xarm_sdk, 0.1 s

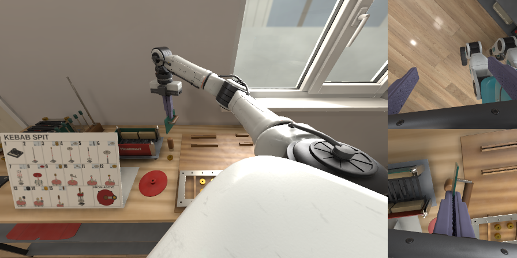R 554 -427 221, -1 1 -100, -93 -38 1, 2. L 248 279 365, 0 0 -100, 0 -100 0, 128. Base. Head -52 38. Camera 123 -68 561, 49 -62 -61, -79 -61 0
right.set_servo_cartesian([553.7, -427.2, 221.4, 179.5, 0.7, -67.8])
right.set_gripper_position(16)
left.set_servo_cartesian([247.8, 278.9, 364.9, -180.0, -0.1, 0.0])
left.set_gripper_position(850)
base.move(0.0, 0.0, 0.0)
head.move(-52.1, 37.7)

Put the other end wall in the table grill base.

right.set_servo_cartesian([587.5, -388.3, 223.8, 180.2, 0.3, -59.0])
right.set_gripper_position(0)
left.set_servo_cartesian([247.6, 278.9, 364.9, -180.0, -0.1, 0.0])
